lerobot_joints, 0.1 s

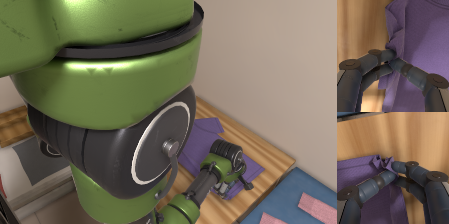R joints -12 0 95 -11 -61 -161, 509 -146 47, -8 0 -100, -99 7 8, 0, tips 0 -5 141, 12 6 144, -12 6 144. L joints -11 -1 107 -9 -71 -164, 500 156 109, -8 -1 -100, 99 8 -8, 0, tips 0 5 141, 12 -5 144, -12 -6 144. Torso joints 716. Base. Camera -9 -394 819, 53 57 -63, 76 -65 5
{"right_j1.pos": -12.0, "right_j2.pos": 0.1, "right_j3.pos": 95.0, "right_j4.pos": -11.0, "right_j5.pos": -61.0, "right_j6.pos": -161.4, "right_grip.pos": 0, "right_thumb_x.pos": 0.0, "right_thumb_y.pos": -4.9, "right_thumb_z.pos": 140.9, "right_index_x.pos": 11.5, "right_index_y.pos": 6.3, "right_index_z.pos": 143.8, "right_middle_x.pos": -11.5, "right_middle_y.pos": 6.1, "right_middle_z.pos": 143.6, "left_j1.pos": -10.8, "left_j2.pos": -1.0, "left_j3.pos": 106.6, "left_j4.pos": -9.5, "left_j5.pos": -71.0, "left_j6.pos": -164.2, "left_grip.pos": 0, "left_thumb_x.pos": 0.0, "left_thumb_y.pos": 5.0, "left_thumb_z.pos": 141.3, "left_index_x.pos": 11.5, "left_index_y.pos": -4.9, "left_index_z.pos": 143.8, "left_middle_x.pos": -11.5, "left_middle_y.pos": -6.0, "left_middle_z.pos": 143.7, "t1.pos": 715.9, "forward.pos": 0.0, "left.pos": 0.0, "turn_left.pos": 0.0}

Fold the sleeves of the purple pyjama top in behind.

{"right_j1.pos": -11.6, "right_j2.pos": 1.6, "right_j3.pos": 93.6, "right_j4.pos": -10.2, "right_j5.pos": -62.4, "right_j6.pos": -162.2, "right_grip.pos": 0, "right_thumb_x.pos": 0.0, "right_thumb_y.pos": 16.0, "right_thumb_z.pos": 127.9, "right_index_x.pos": 11.5, "right_index_y.pos": -10.7, "right_index_z.pos": 135.3, "right_middle_x.pos": -11.5, "right_middle_y.pos": -11.7, "right_middle_z.pos": 134.5, "left_j1.pos": -10.0, "left_j2.pos": 3.6, "left_j3.pos": 101.7, "left_j4.pos": -8.8, "left_j5.pos": -72.2, "left_j6.pos": -165.1, "left_grip.pos": 0, "left_thumb_x.pos": 0.0, "left_thumb_y.pos": -16.7, "left_thumb_z.pos": 126.6, "left_index_x.pos": 11.5, "left_index_y.pos": 13.1, "left_index_z.pos": 134.5, "left_middle_x.pos": -11.5, "left_middle_y.pos": 12.4, "left_middle_z.pos": 134.4, "t1.pos": 715.9, "forward.pos": 0.0, "left.pos": 0.0, "turn_left.pos": 0.0}
